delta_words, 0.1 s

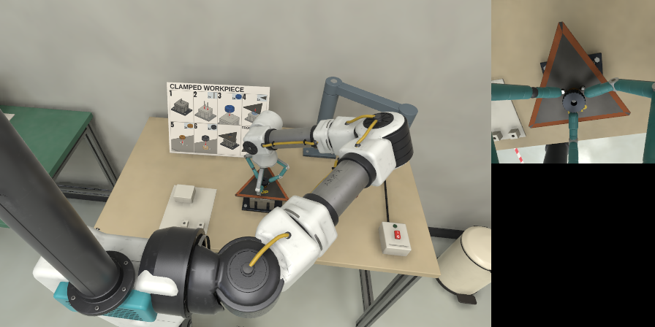R 54 925 699, 0 100 0, 69 0 -73, 39, tips 0 -26 167, 22 13 167, -22 13 168. Base. Camera 1016, -1 75 66, 100 1 0

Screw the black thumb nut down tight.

R away 1 tipaway 0 close 2t500502500i499499500m502499500 B500500500
